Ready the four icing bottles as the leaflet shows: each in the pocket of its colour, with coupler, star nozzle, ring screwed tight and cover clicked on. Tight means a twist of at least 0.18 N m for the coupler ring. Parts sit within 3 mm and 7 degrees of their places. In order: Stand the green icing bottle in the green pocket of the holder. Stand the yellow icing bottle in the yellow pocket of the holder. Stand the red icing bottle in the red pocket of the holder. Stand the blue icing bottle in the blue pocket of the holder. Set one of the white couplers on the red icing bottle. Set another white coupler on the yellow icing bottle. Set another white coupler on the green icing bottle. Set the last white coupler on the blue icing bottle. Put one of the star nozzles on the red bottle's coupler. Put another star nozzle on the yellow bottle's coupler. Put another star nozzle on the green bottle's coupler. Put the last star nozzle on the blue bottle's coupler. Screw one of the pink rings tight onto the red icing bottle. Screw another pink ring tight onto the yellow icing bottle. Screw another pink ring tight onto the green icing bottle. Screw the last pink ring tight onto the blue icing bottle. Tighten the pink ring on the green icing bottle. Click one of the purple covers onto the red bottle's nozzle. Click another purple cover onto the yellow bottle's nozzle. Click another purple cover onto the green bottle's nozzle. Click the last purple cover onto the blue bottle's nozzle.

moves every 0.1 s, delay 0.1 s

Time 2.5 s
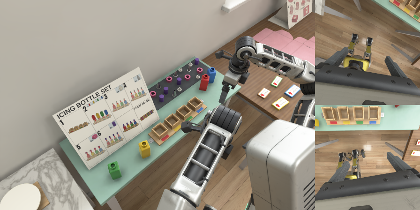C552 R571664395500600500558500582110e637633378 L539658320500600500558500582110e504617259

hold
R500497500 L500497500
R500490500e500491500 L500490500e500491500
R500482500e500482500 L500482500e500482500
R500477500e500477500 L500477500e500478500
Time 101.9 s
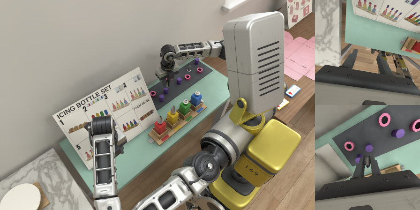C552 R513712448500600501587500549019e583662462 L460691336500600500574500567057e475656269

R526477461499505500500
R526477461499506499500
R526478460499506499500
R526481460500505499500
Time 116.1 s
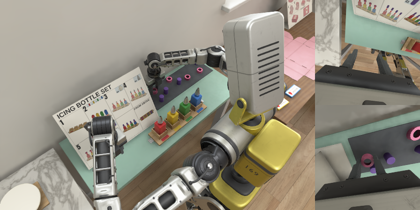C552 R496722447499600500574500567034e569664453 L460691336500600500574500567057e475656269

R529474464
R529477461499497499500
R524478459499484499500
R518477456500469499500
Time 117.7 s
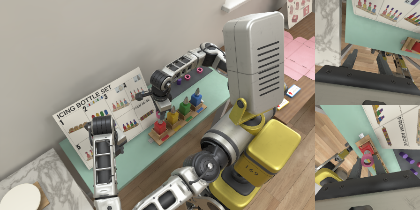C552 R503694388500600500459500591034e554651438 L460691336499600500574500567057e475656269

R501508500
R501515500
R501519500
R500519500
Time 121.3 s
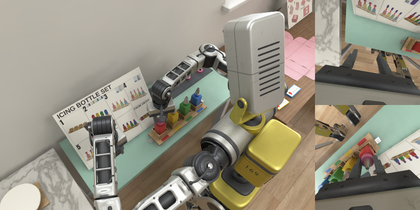C552 R503707388500600500402500482034e554654439 L460690336499600500574500567057e475656269

R500505500500536500500
hold
hold
hold
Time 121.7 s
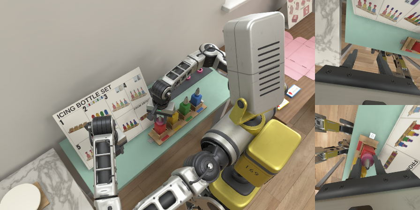C552 R503707388500600500403500524034e554653439 L460690336499600500574500567057e475656269

R500503500500501500510
R500501500500497500500
R500500500500475500500
R500498500500453500500
R500498500500443500500
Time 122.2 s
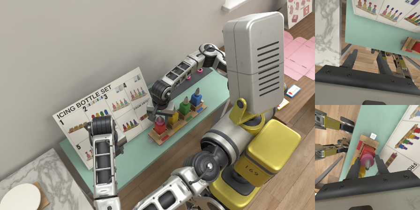C552 R503707388500600500400500510044e554653439 L460691336500600500574500567057e475656269

R500499500500441500500
R500500500500440500500
R500500500500440500500
R500500500500440500500
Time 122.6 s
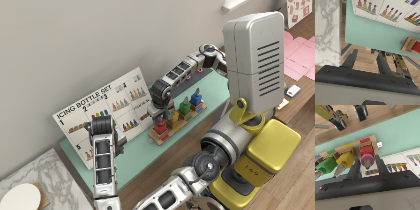C552 R503707388500600500428500430044e554654439 L460690336500600500574500567057e475656269

R500501500500440500500
R500501500500440500500
R500500500500441500500
R500499500500441500500
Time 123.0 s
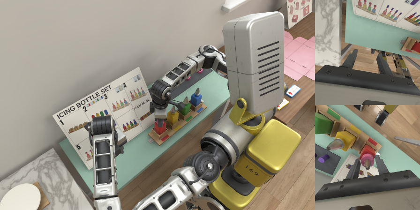C552 R503707388500600500510500400044e554655439 L460690336500600500574500567057e475656269

R500500500500440500500
R500500500500440500500
R500500500500440500500
R500500500500440500500
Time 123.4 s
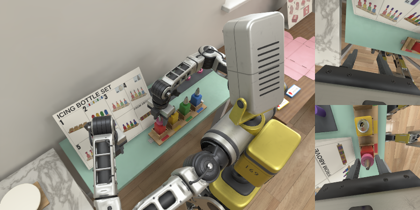C552 R503707388500600500583500445044e554656439 L460690336500600500574500567057e475656269

R500501500500441500500
R500500500500441500500
R500500500500440500500
R500500500500440500500
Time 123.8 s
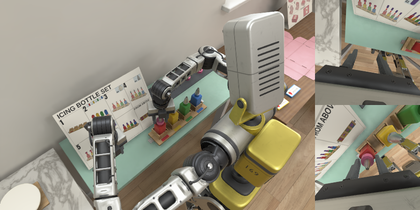C552 R503707388500600500595500530044e554656439 L460691336500600500574500567057e475656269

R500500500500440500500
R500500500500440500500
R500500500500445500486
R500500500500465500500
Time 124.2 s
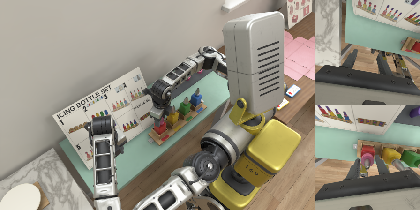C552 R503707388499600500536501593044e554657440 L460691336500600500574500567057e475656269

hold
hold
R501501500500504500500
R501501500500525500493
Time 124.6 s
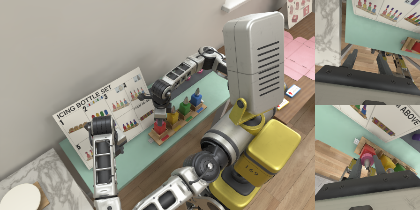C552 R503707388499600499506501600034e554657440 L460691336500600500574500567057e475656269

R500501500500547500504
R500501500500558499500
R500501500500560500500
R500501500500560500500
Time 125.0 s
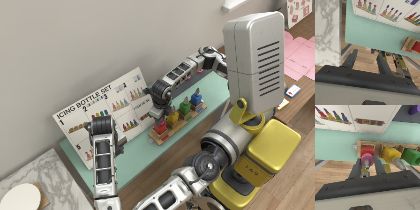C552 R503707388500600500560500580034e554657440 L460691336500600500574500567057e475656269

R500501500500560500500
R500501500500560500500
R500501500500560500500
R500501500500561500500
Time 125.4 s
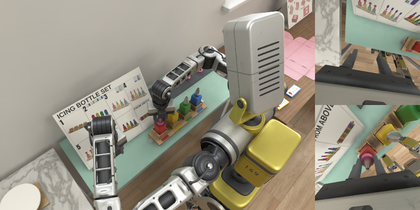C552 R503707388500600500600500503034e554656440 L460691336500600500574500567057e475656269

R500501500500561500500
R501501500500560500500
R501501500500560500500
R500501500500560500500
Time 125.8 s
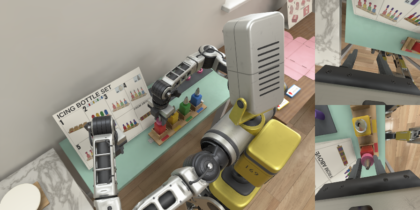C552 R503707388499600500565500424034e554655439 L460691336500600500574500567057e475656269

R500501500499560500500
R500501500499560500500
R501501500500560500500e500501500
R500501500500560500500
